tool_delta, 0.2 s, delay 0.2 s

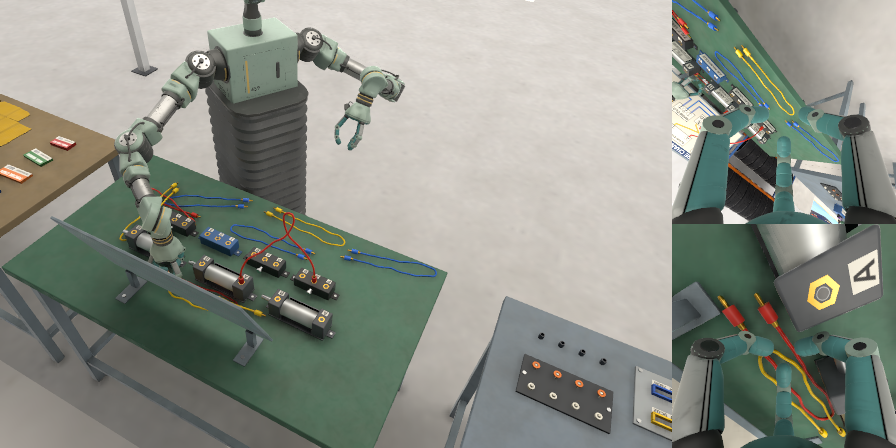R -456 1198 936, 0 100 0, 99 0 13, 27, tips 0 -21 133, 19 11 133, -19 10 133. L 95 994 1382, -33 84 -44, 50 55 67, 40, tips 0 28 146, 24 -14 146, -24 -14 147. Base. Camera 1234, 4 71 70, 100 -6 0

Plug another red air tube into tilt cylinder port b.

R500500538500500500501t500500500i500500500m499501500 L500500500500500500499t500500500i501499500m500500500 B500500500
